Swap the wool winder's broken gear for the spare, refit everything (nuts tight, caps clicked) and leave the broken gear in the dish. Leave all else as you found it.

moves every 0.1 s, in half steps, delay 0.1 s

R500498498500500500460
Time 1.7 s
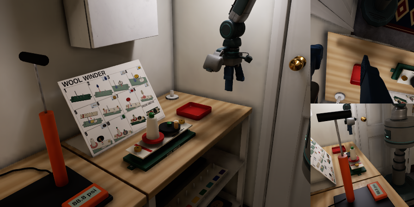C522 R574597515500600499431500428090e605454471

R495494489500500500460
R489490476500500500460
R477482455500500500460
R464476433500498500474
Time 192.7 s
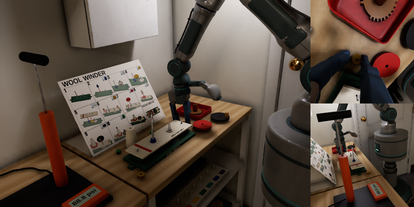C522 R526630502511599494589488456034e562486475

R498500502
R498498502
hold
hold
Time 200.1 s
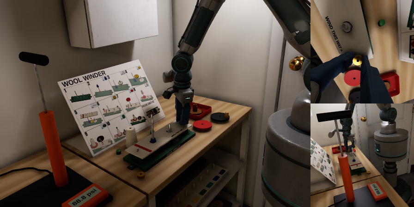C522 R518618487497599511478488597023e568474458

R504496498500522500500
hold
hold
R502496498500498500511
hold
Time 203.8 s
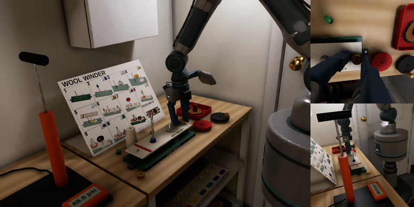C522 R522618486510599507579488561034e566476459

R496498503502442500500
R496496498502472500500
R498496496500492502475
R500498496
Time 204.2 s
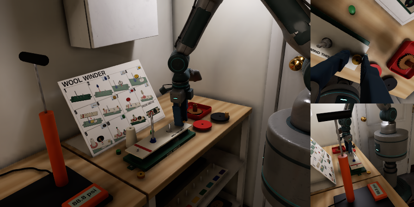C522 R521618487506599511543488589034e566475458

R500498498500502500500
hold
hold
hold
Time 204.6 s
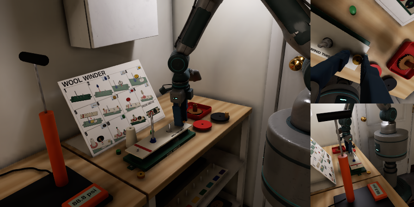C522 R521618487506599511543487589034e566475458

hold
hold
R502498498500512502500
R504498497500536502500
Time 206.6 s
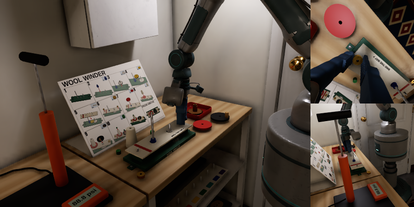C522 R518618481496599489462488408024e568475462

R495498509500620502500
R497498512500616502500
R501498512500612502500
R503498510500608502500
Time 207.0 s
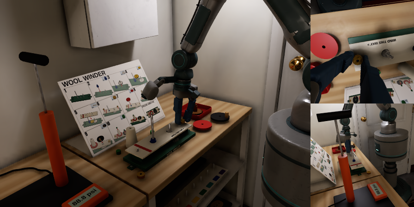C522 R516618483489599497406489469024e569474461

R505498511500606502500
R507498509500604502500
R509498509500602502500
R509498507500604500500
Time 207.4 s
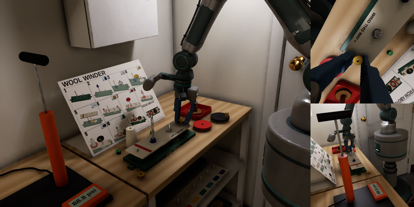C522 R516618485489599505411488543023e569473459

R511498507500606500500
R513498506500602500500
R512498503500588500500
R510498501500566500500
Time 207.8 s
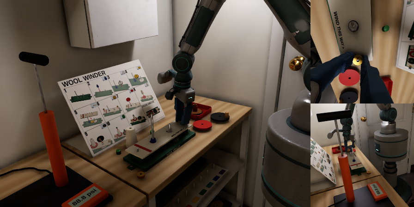C522 R518618487495599511463488592023e568474458

R506498501500536500500
hold
R504498500500502500500
hold
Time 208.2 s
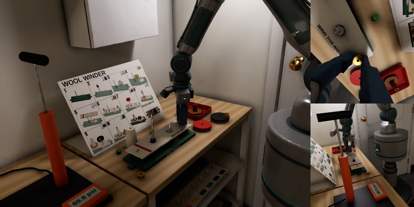C522 R519618487499599512493488599023e567474458

hold
R502498498500500500511
hold
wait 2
R502498500500494500500
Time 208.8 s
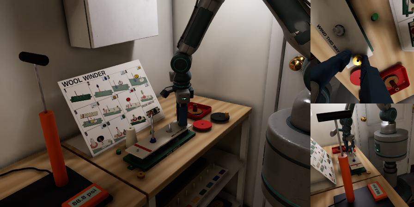C522 R519618487499599512493488599034e567474458

R500498502500472500500
R496498502500446500500
R490498499500420500500
R489498495500402500500
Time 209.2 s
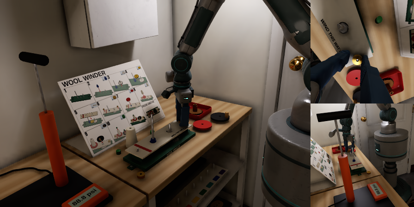C522 R518618488497599512475488596034e568474458

R491496493502396500500
R493496489502396500500
R495498487500396500500
R497498488498396500500
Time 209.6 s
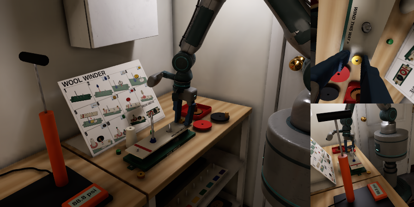C522 R516618486491599508418488556034e569474459

R500498486498396500500
R502498486500392500500
R504498484500388500500
R508498485498384500500
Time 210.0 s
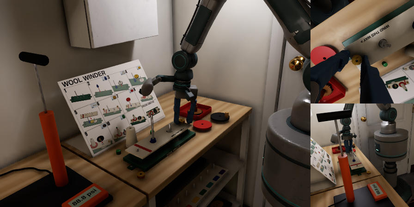C522 R515618484489599499402489485034e569474460

R512496485498380500500
R515498490498376500500
R517498492500376500500
R519498494500376500500
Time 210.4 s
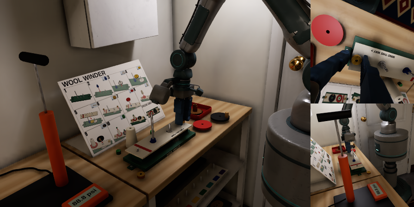C522 R517618481493599490446488417034e568475462

R518498498500376498500
R518498502500376498500
R517498506500376498500
R517498508500376498500
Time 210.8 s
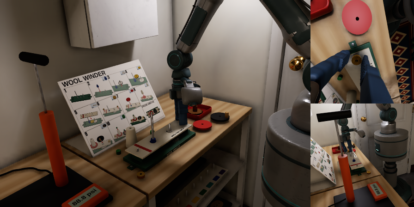C522 R520618480503599489531488406034e567476462

R515498512502376498500
R510498513502376498500
R508496515502376498500
R504498517502376498500
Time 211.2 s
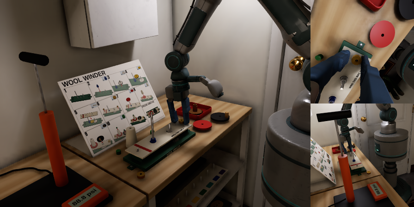C522 R523618483511599496593488465034e566476461

R500498516502378500500
R496498516500378500500
R492496515502378500500
R493496511502396500500
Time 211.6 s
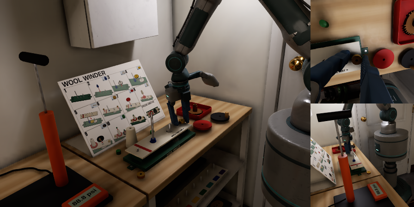C522 R523618486511599505586488549034e566476459

R493496505502422500500
R496498502502456500500
R496498498502482500475
R500498496
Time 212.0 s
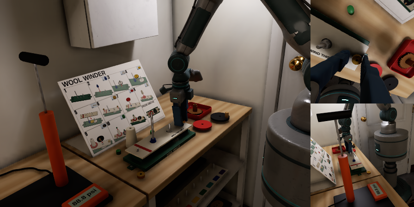C522 R521618488506599511544488589034e566475458

hold
hold
hold
R504498497498520502500
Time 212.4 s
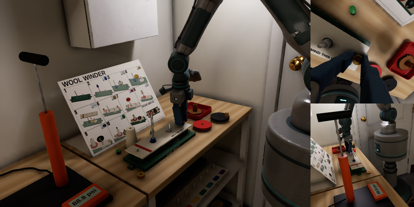C522 R521618487506599512543487589024e566475458

R507498495498546502500
R509498493500580500500
R509498489500606500500
R508498487498622502500
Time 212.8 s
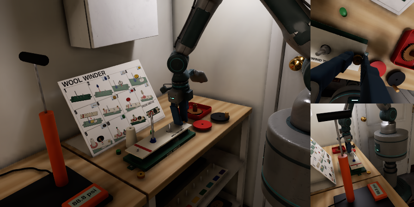C522 R521618487508599509568487572024e566476458

R506498485498626502500
R504498486498624500500
R500498486498624500500
R497498488498624502500
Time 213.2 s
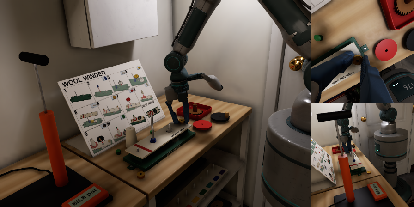C522 R523618484512599500599488494024e565477460

R493498487500624502500
R491498491500624502500
R491498493498624502500
R488498497498624502500
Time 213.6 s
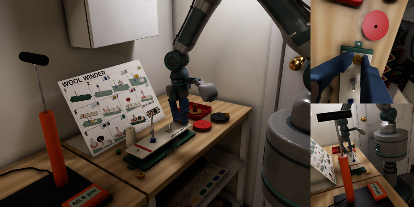C522 R521618481508599491558488420024e566477462

R488498499500624502500
R490498503500624502500
R489498505500624502500
R491498507500622502500
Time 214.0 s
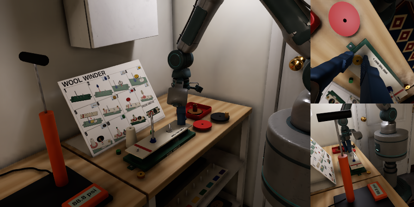C522 R518619481498599488474488404024e568476462

R493498509500622502500
R497498512500620502500
R499498512500616502500
R501498512500610502500
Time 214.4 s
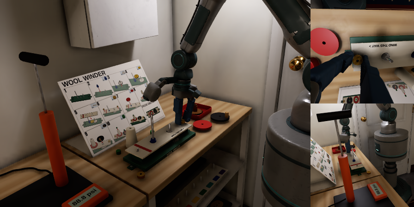C522 R516619483490599495410489458024e569474461

R505498511500606502500
R507498511502604502500
R509498509502604502500
R509498507500604502500
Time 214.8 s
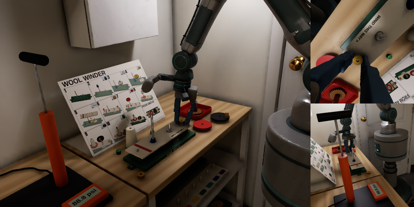C522 R516619485489599504406489533024e569474460

R511498505500604502500
R513498506500606502500
R514498504502598500500
R512498501502580500500
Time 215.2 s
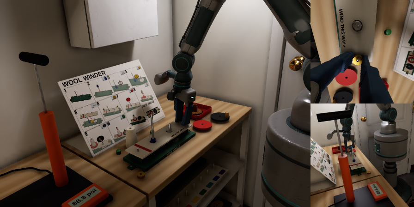C522 R518619487494599510454488588024e568474458

R508498499500554500500
R506498499500526500500
hold
hold
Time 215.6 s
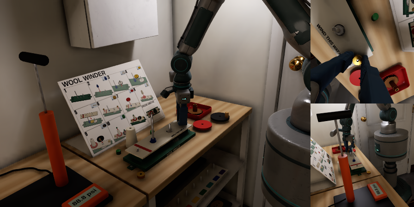C522 R519619488499599512493488599024e567474458

R502498498500500500510
hold
hold
hold
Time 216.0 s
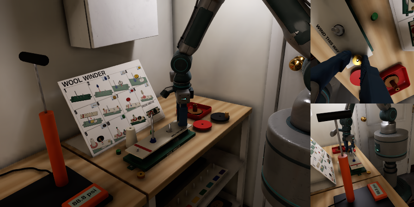C522 R519619488499599512494488599034e567474458

R502498498500494500500
R498498500500474500500
R494498501500448500500
R490498499500420500500
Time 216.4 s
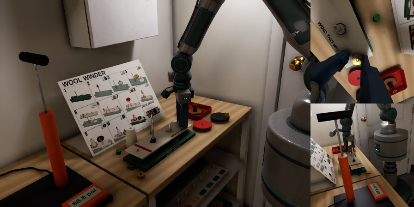C522 R518619488498599512483488598034e567474458

R491498495500402500500
R491496491502394500500
R493496489502394500500
R495496487500396500500
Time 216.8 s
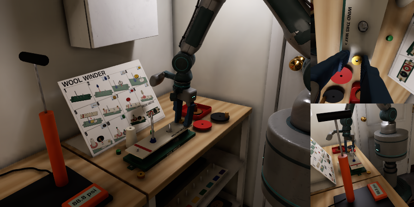C522 R516619487491599509425488564034e568474459

R497498488498398500500
R497498488500396500500
R502498486500392500500
R506498485500390500500
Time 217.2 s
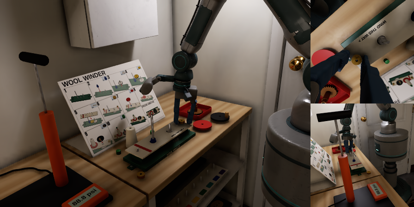C522 R515619484488599501401488497034e569474460

R508498485498384500500
R512498485498378500500
R514498488498376500500
R517498490500376500500
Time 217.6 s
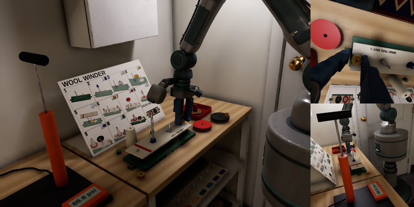C522 R517619481492599491436488424034e569475462

R519498494500376498500
R518498498500376498500
R518498502500376498500
R519498506500376498500
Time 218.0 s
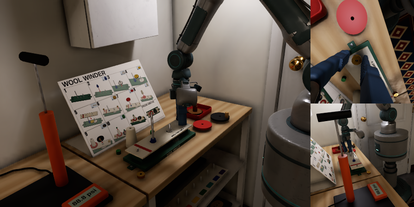C522 R520619480502599488518488402034e567476462

R517496508500376498500
R513498512500376498500
R510498513502378498500
R508498515502378500500
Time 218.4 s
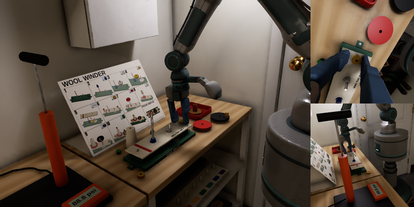C522 R523619482511599494587488453034e566477461

R504498517502376500500
R500498516502376498500
R496496516502376498500
R494496513502378500500
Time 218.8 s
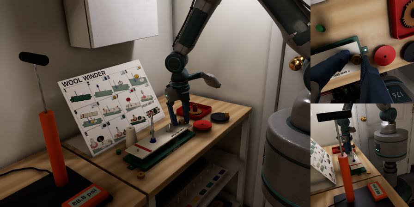C522 R523619485512599504592488538034e565476460

R493496511502394500500
R493498507502420500500
R496498502502452500500
R498498498500480502475
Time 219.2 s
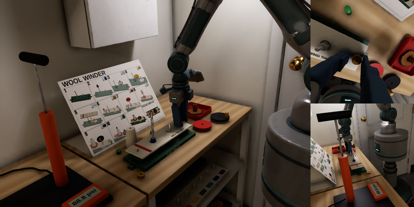C522 R521619488506599511547488587034e566475458

R498496496
hold
hold
R500498498500502500500
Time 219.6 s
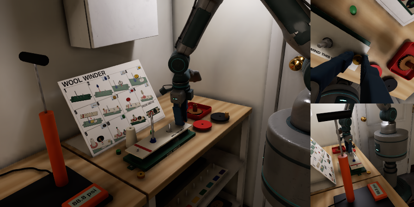C522 R521619487505599511543488590024e566475458

R502498498500520500500
R504498497500544500500
R507498493500576500500
R509498491500604500500
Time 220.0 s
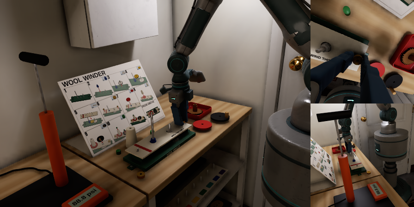C522 R521619487507599510560488579024e566475458

R507498489500622502500
R506498487500626502500
R502498486498626502500
R500498486498626502500
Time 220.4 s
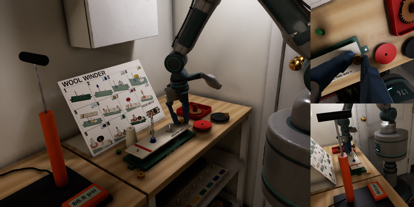C522 R523619484512599502599488508024e565476459

R497498488498626502500
R495498489498626502500
R493498491498626502500
R491498493500626502500
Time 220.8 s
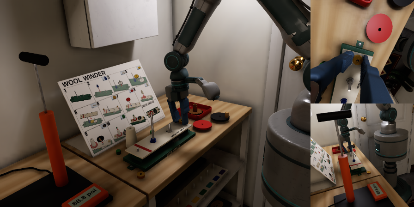C522 R521619482508599491569488429024e565477462

R490498497500626500500
R490498499500626502500
R490498501498624502500
R491498505498624502500
